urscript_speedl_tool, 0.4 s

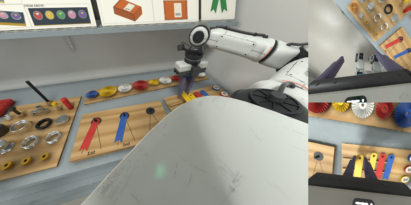R 153 348 411, 0 100 1, 95 0 31, 29. L -367 167 -43, 0 100 0, 35 0 94, 128. Base. Head -52 46. Camera 415, 0 72 70, 100 0 0

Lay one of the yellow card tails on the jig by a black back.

speedl(in_tool([-0.036, -0.200, -0.016, -0.01, -0.01, 0.33]), a=5) # right
rq_move(206) # right
speedl(in_tool([0.000, 0.000, 0.000, 0.00, 0.00, 0.00]), a=5) # left
rq_move(0) # left
set_base([0.000, 0.000, 0.000])
set_head([0.00, 0.00])
